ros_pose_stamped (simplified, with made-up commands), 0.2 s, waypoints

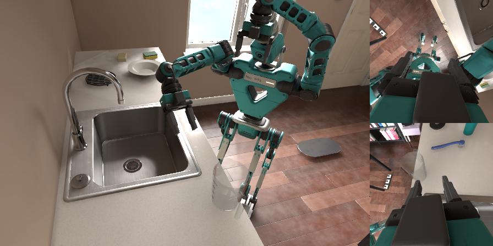R 667 -109 1146, 47 66 -58, 83 -56 2, 55. L 347 -17 1308, 0 0 -100, 0 -100 0, 94. Camera 1231 166 1665, -70 -35 -62, -48 88 5
right_pose: {position: {x: 0.6674, y: -0.1086, z: 1.1456}, orientation: {x: -0.784, y: -0.422, z: -0.408, w: 0.204}}
right_gripper: {position: 0.0547}
left_pose: {position: {x: 0.3466, y: -0.0167, z: 1.3077}, orientation: {x: 1.000, y: 0.001, z: 0.001, w: 0.001}}
left_gripper: {position: 0.0940}

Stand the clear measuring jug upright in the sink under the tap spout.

right_pose: {position: {x: 0.6643, y: -0.0626, z: 1.1369}, orientation: {x: -0.744, y: -0.483, z: -0.398, w: 0.232}}
left_pose: {position: {x: 0.3464, y: -0.0166, z: 1.3076}, orientation: {x: 1.000, y: 0.001, z: 0.001, w: 0.001}}
